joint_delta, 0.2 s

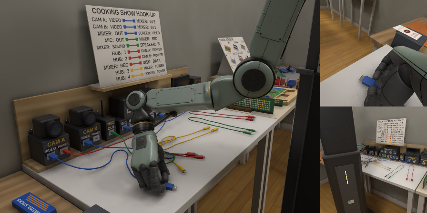R joints 39 8 72 34 -102 -87, 386 -111 2, -33 19 -93, 56 83 -3, 7, tips 22 36 129, 24 73 131, 7 52 89, -13 48 80. Torso joints 812. Base. Camera 624 500 426, -33 -90 -27, -94 35 -1

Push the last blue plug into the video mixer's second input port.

R500500499500500500493t502520489i504481488m501500496r500500496 B500500500
